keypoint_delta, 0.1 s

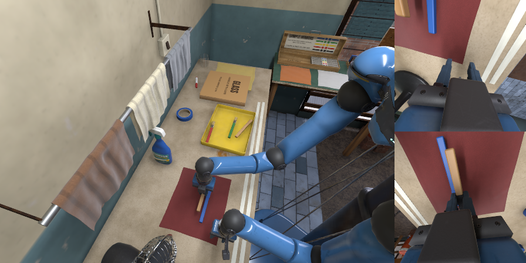R 22 935 444, 0 100 0, -96 0 29, 17. L 78 949 250, -17 99 5, 94 17 -28, 40. Base. Camera 1845, -1 75 66, 100 1 0

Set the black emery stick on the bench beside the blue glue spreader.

R498508490483499506516499496 L500500500 B500500500
